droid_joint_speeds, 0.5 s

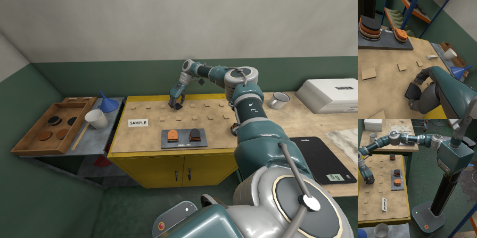R joints 86 41 -107 46 138 -83 -107, 603 -278 41, 0 0 -100, -23 97 0, 47, tips 15 17 124, 24 79 125, 6 79 125, -10 40 65, -21 39 59. Torso joints 745. Base. Head -27 51. Camera 123 -39 561, 56 -28 -78, -45 -89 0

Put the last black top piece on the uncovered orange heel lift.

[-0.05, -0.02, 0.02, -0.04, -0.01, 0.01, -0.03, 0.74, 0.000, 0.018, 0.000, 0.000, -0.018, 0.000, 0.000, -0.018, 0.000, 0.000, 0.000, 0.000, 0.000, 0.000, 0.000, 0.000, 0.000, 0.000, 0.000, 0.00, 0.00]
